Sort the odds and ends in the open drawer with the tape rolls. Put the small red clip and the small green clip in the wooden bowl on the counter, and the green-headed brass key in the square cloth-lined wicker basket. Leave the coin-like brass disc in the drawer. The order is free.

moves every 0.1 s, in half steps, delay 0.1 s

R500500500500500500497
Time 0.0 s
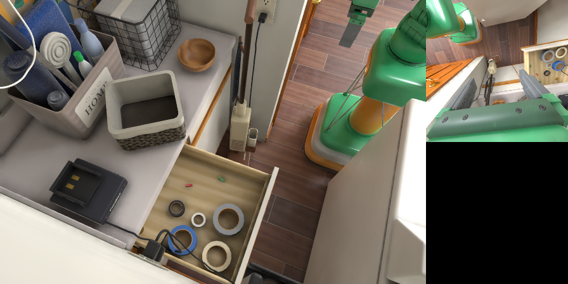C563 R581637398499600499462499407094e638564434

R490514492501500502500
R471532478502502503497
R453550466504504507500
R444562458506506508496
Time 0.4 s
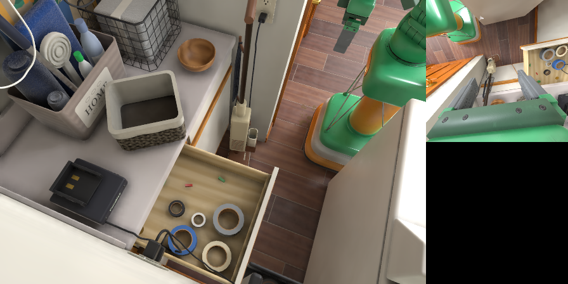C563 R575644394497600502461500408088e634568428

R439568454507506510500
R436572454505506511496
R435570452505506511500
R436568451506504513496
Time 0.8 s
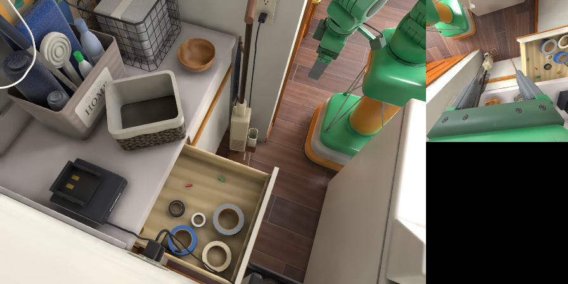C563 R562659384491599507457502410080e623578415

R435568452506504513500
R435566452503506512497
R435572452503506512500
R436570454504504514496
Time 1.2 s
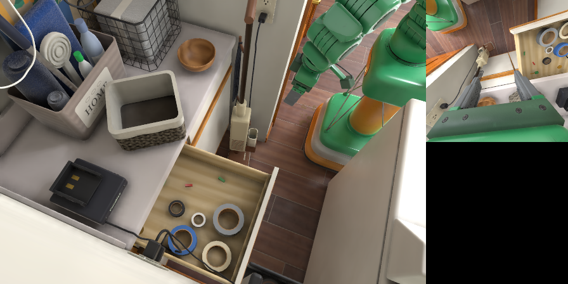C563 R548674374484598512453503412073e613591403

R437570453505504511500
R439568454505506511497
R439572454505506511500
R437570453505504511496
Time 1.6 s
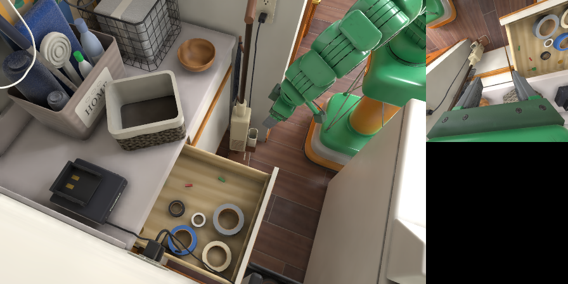C563 R534689364477596517449503414066e602608392

R438574457505504511500
R440568456505504511500e456584455
R438572457503504512497e458584451
R437572455504504514500e465588447
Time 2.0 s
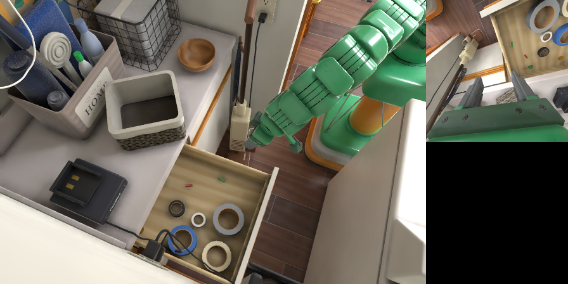C563 R521705354472593522446504416059e591627382

R437570460503502515497e471592449
R442572459503502515500e477594451
R446574466503502515496e483596453
R448572469503500515500e487596458
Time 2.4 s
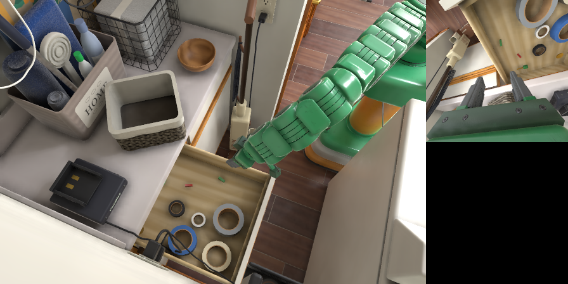C563 R509721346464590526444501417052e585648371

R453578476503500515497e488602464
R459576482503502515500e491600472
R464580485503502515497e495600477
R469588497503502512500e496598483
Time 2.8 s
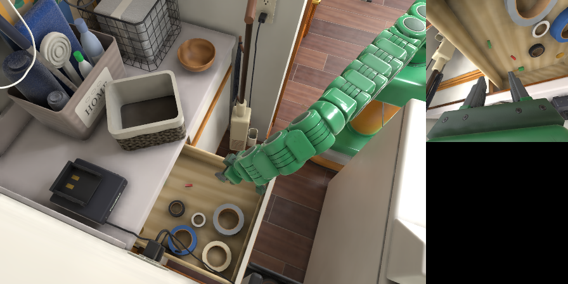C563 R500738343457586529442498418046e582672365

R476592507505504511500e498592489
R485584517507504510500
R492566520504504507500
R500540514502502503500
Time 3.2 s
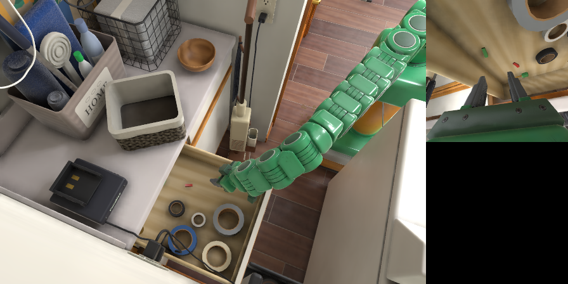C563 R497756345453582533440498420046e581688364

R500514507
hold
R500498500500500500500
R500500500500500500489
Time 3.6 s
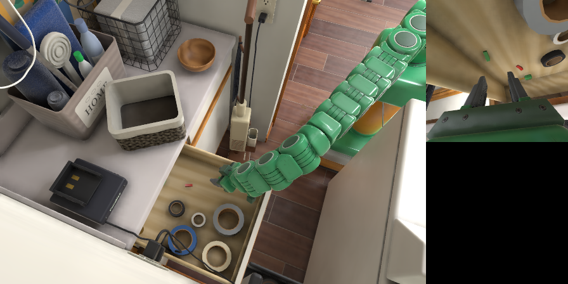C563 R497758346452581534440498420046e581688364

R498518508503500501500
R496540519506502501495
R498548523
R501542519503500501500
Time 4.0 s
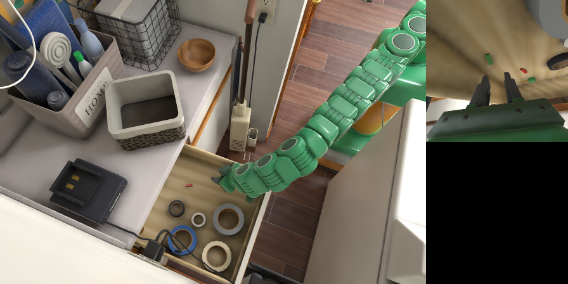C563 R496766350452580536439500421033e581693364

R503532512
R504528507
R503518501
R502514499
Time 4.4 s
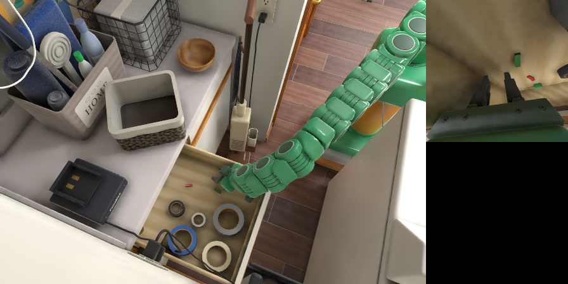C563 R497771351452580537439500421033e581696365

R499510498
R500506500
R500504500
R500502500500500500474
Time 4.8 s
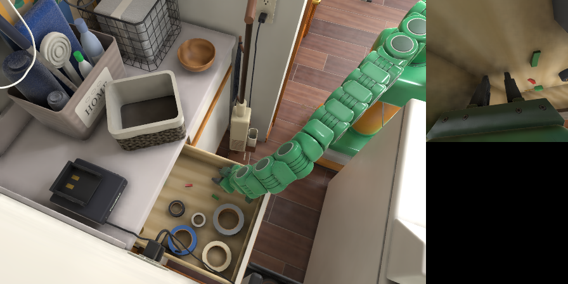C563 R497773351452580537439500421033e581698365

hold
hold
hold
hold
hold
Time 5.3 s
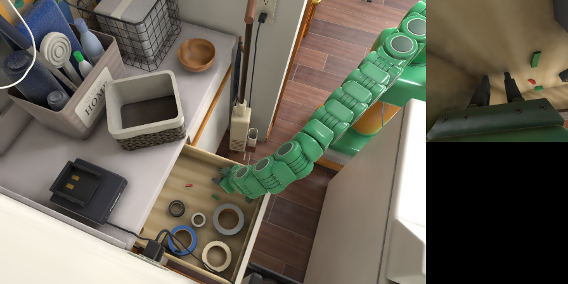C563 R497773351452580537439500421023e581698365

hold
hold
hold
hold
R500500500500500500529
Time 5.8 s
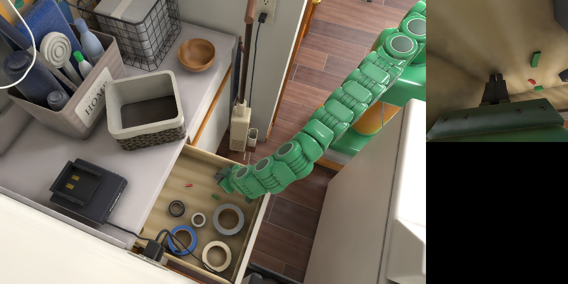C563 R497773351452580537439500421003e581698365

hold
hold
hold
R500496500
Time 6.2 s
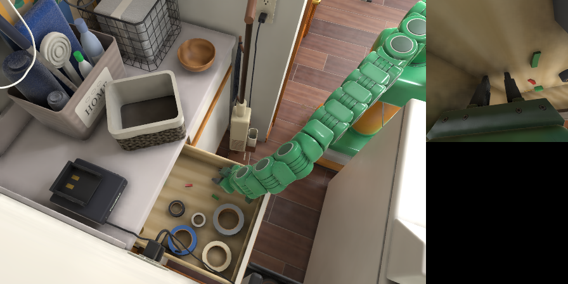C563 R497773351452580537439500421032e581698365

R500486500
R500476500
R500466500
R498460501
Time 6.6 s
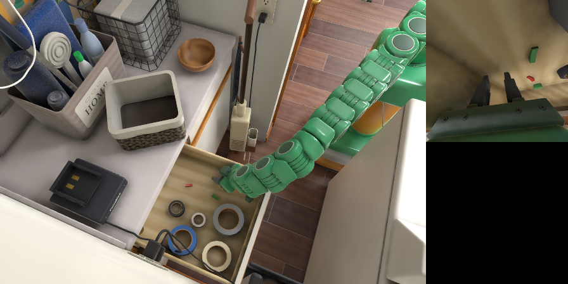C563 R497769351452580537439500421032e581694365

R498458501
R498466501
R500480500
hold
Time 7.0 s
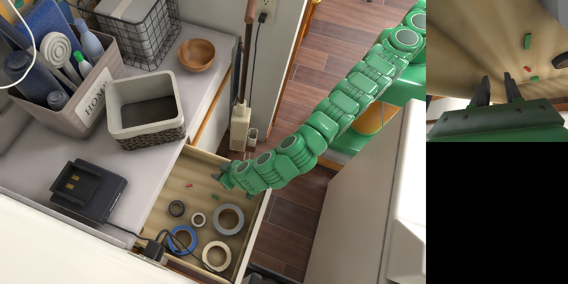C563 R496762351452580537439500420032e581687365

hold
R495494489499492498500
R489488476495482496503
R485486467494472494500
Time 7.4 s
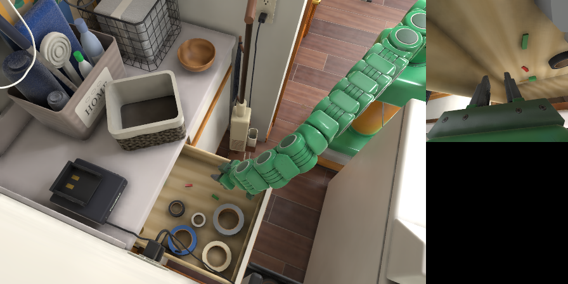C563 R495761349451581533444500417035e580686366

R485488462491468494500
R483498461491468494500
R483510456491468494500
R487528456494470494500
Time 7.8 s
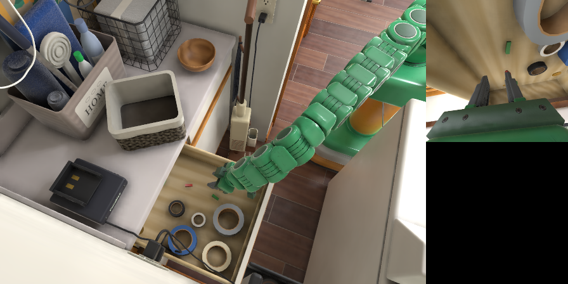C563 R491760340449584516465497406035e577684369

R491538461494474494500
R491540472495482496500
R496542483496488498500
R498534489
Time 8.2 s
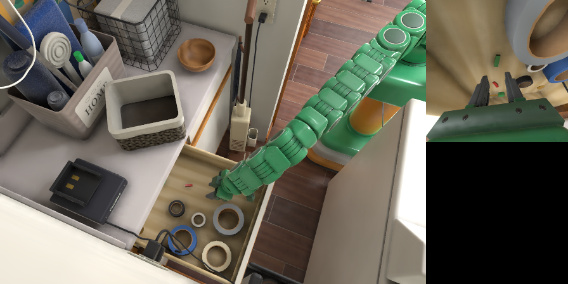C563 R490768333450586506479495402035e575694371

R498520494498496501500
R501518497
R500514500
R500510500
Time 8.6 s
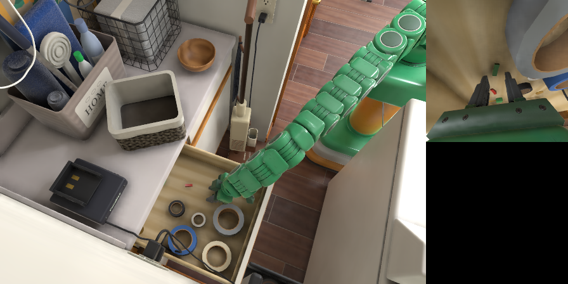C563 R490772333449586505481494402035e575698371

R500508500
R500504500500500500472
hold
hold
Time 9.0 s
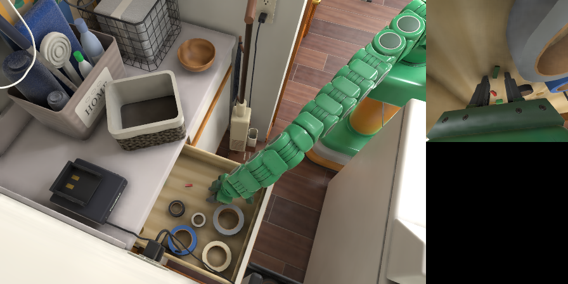C563 R490773333449586505481494402019e575700371

hold
hold
hold
R500500500500500500497
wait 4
R501482502
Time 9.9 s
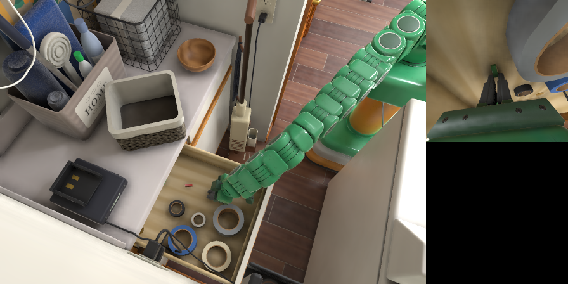C563 R490773333449586505481494402009e575700371

R499462506500502500500
R497442514
R495426525499506498500
R496418541499510498500
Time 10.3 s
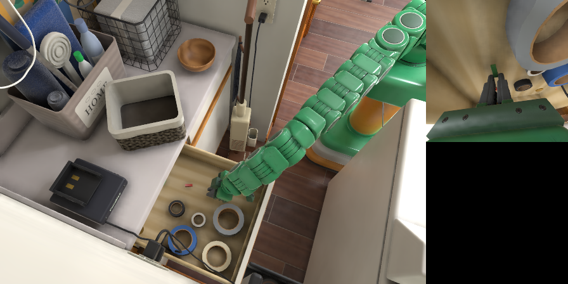C563 R489764335449586505480494402009e574686373

R495418551498512497500
R494418564499514496500
R492418575498518497500
R491428585497522495500
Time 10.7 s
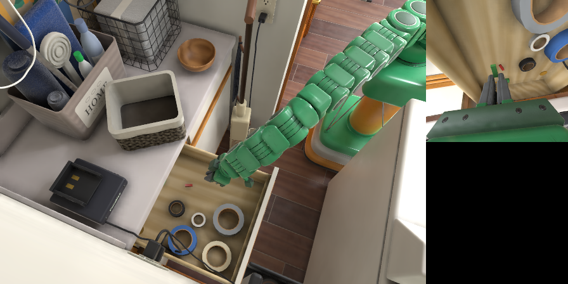C563 R488746346451587509471493405009e573665380

R489426589497524495500
R490436593498524494500
R490436593498524494500
R488442594497526495500
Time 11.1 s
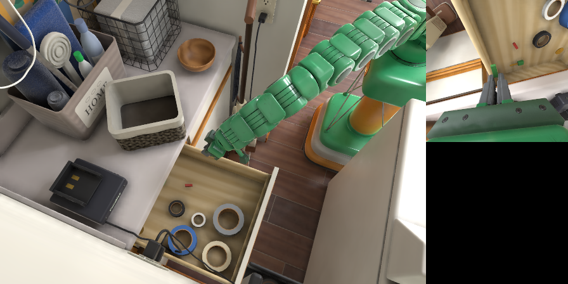C563 R486731366456589514455491411009e571649390

R488444597497528495500
R489444599497528495500
R488448601497528495500
R491454602497526492500e485472550
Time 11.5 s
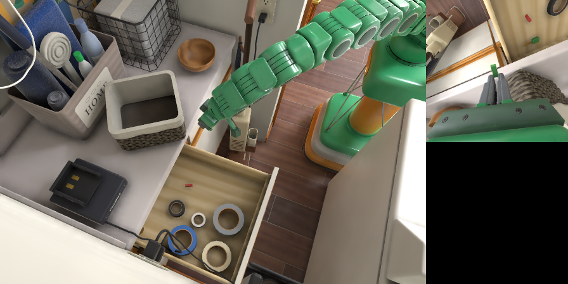C563 R484719386462591519438490422009e568638403

R491456602497526492500
R489458603497528495500
R488458604497528495500
R487464607495528496500
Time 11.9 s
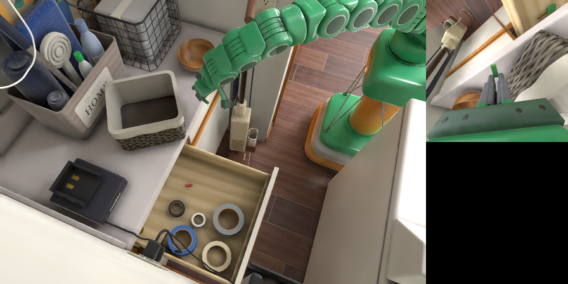C563 R482710408470593522424491436009e565633415

R490472608495528496500
R492482611496528493500
R492492608496526493500
R497506608494524494500
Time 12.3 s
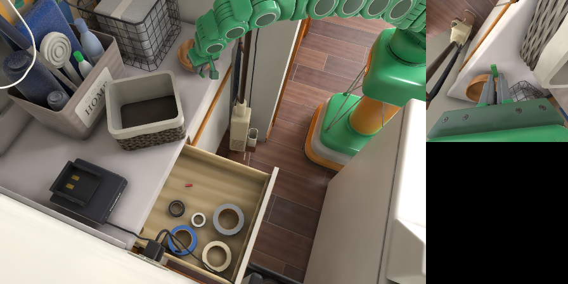C563 R480705432479595523412492453009e560632428

R499520604492524496500
R500530587492518496500
R500536562493512497500
R502528535
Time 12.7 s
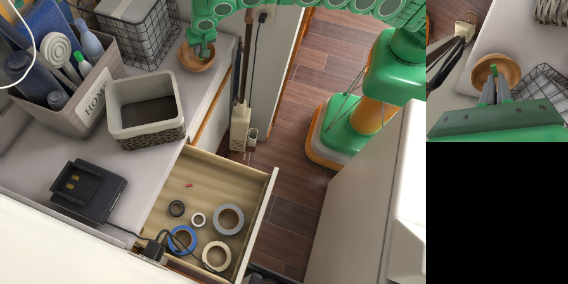C563 R480709452485597520406493468009e557635442

R501510509500502500500
hold
hold
R502520518492500498500
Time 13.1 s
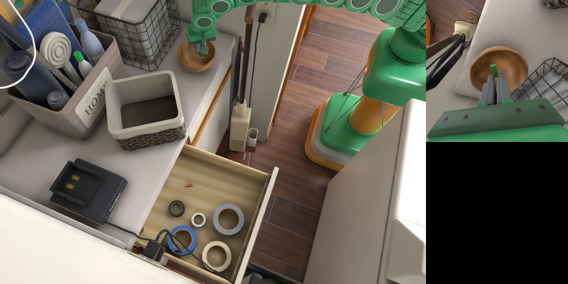C563 R480712455486597520405492470009e557636442

R502540535483498499500
R504544538484500501500
R504536528488502501500
R503532515493500500500
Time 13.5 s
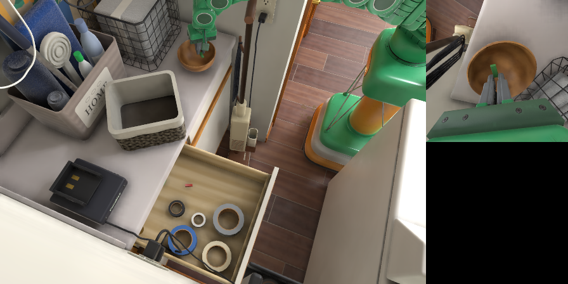C563 R481720461486599510405490471009e556638452

R501528509496500501500
R501520504
R499512503500500500512
R500504500
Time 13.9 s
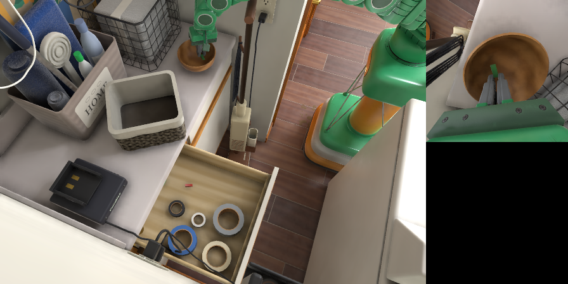C563 R481725463486599508405489471009e555640454

hold
hold
hold
hold
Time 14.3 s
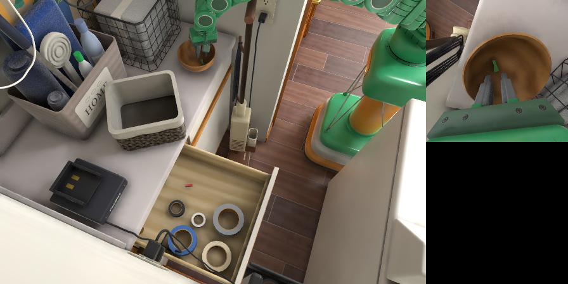C563 R481725463486599508405489471021e555640454

R498484494501500502500e506496491
R494466484502498503500
R491456468504494507500
R490452452507490510503
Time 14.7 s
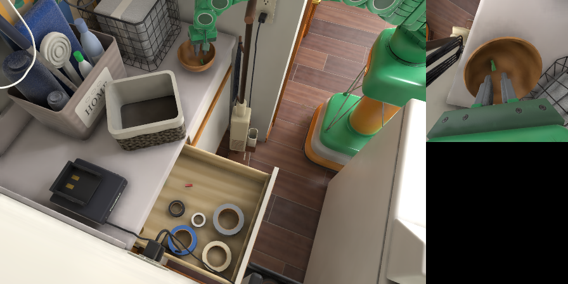C563 R480719459483598510406487469021e557637451

R486444432509488513500
R486440421509486518500
R492444412512484518500
R501450408512484518504
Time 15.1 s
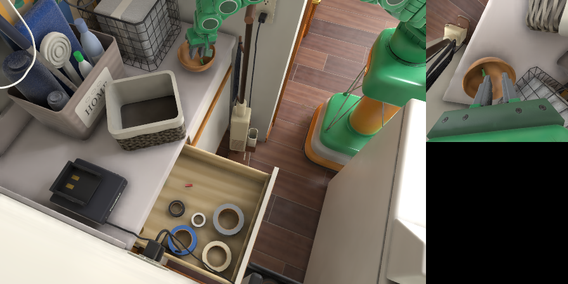C563 R477707443471595515412479458024e563628440

R508454404515484519500
R519462406517484518500
R529478406518480517500
R535486407521478517503
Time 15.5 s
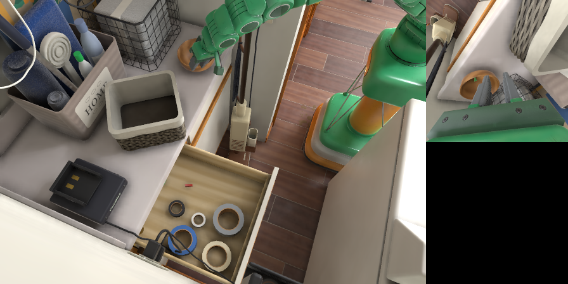C563 R481699422456587521421474444028e572619426

R534502406522476514500
R529516406522474512500
R514524405519472511500
R504530404517470511504
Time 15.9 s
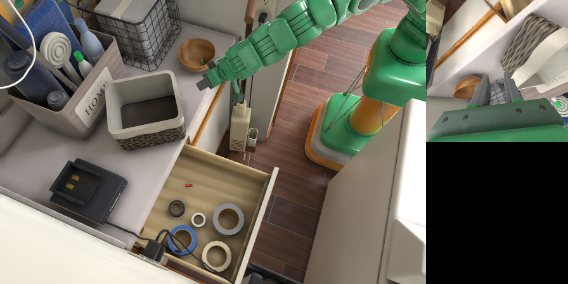C563 R486702401443578525437477426031e581621409

R494540403513468508500
R485546405510468508500
R480556408509466506500
R477564415508466504504
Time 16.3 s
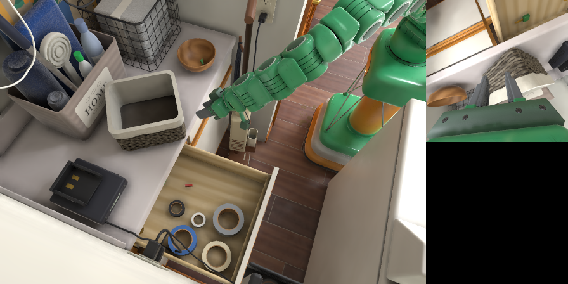C563 R484712380433572518457482411035e582632397

R475570418509466506500
R473568419510466508500
R474570424510468508500
R474578428510470508505e478584471
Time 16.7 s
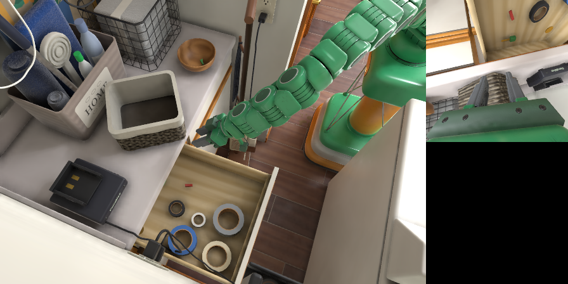C563 R478727363427568507480489403039e578649390

R470576429509472511500
R467580436508474509500
R464578445508476509500
R465582454507478507500
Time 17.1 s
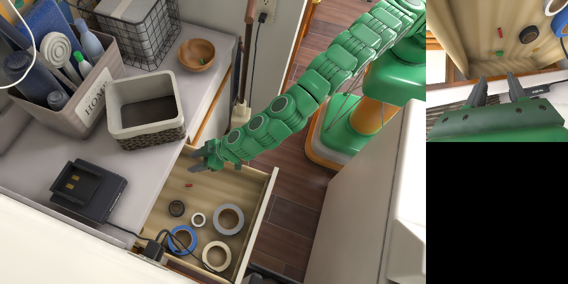C563 R472745349423564498500496400044e572670385

R469572468504482507500
R473556482503488505503
R484536494502494503500
hold
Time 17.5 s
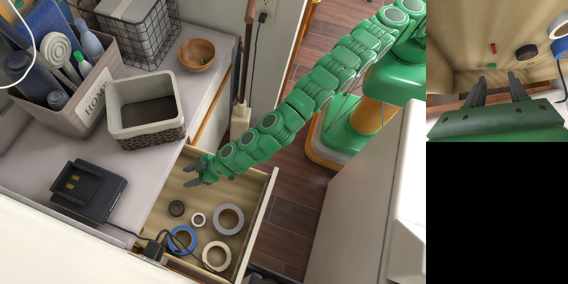C563 R467757344422562493509500400047e569686384

hold
hold
hold
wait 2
R495524496500496500486
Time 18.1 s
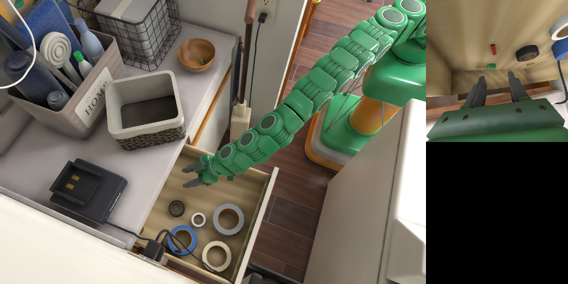C563 R467757344421561492509499400047e569686385

R490548492501492502483
R491552497501494502500
R494546499501496502500
R496532501
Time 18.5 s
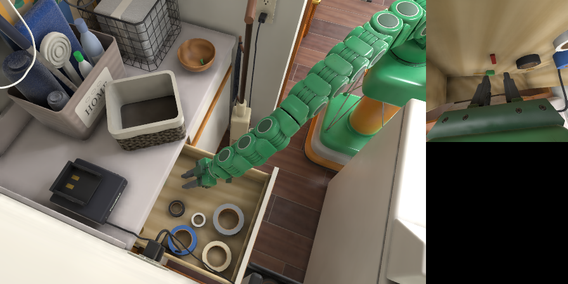C563 R465766343421561490513500401030e567697386

R498524501
R498518501
R500514500
R500508500
